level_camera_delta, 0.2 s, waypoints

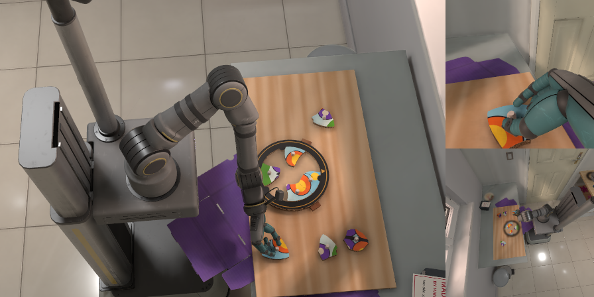R 92 1705 531, 61 70 -36, -50 0 -87, 11, tips 13 22 104, 13 56 105, 5 37 62. Base. Camera 2503, -3 90 44, 100 3 0

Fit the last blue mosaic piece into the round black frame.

R501501500500502500495t500503500i500495500m500500499 B500500500
